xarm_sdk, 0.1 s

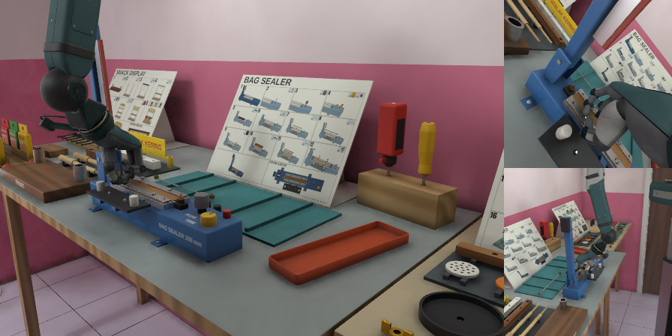R 376 -251 870, -1 -7 -100, 81 -58 3, 0, tips 13 38 106, 24 53 108, 7 44 70. Base. Camera -499 -458 1138, 96 -5 -26, -6 -100 -1
arm.set_servo_cartesian([375.6, -251.1, 869.5, 178.1, 3.6, 54.2])
arm.set_gripper_position(0)
arm.move_thumb(12.8, 37.9, 105.6)
arm.move_index(23.8, 52.6, 107.7)
arm.move_middle(6.6, 44.2, 69.9)
base.move(0.0, 0.0, 0.0)

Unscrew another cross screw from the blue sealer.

arm.set_servo_cartesian([376.1, -252.0, 868.4, 178.0, 3.5, 54.2])
arm.move_thumb(9.4, 37.4, 105.6)
arm.move_index(26.2, 53.7, 107.7)
arm.move_middle(6.6, 44.3, 69.3)
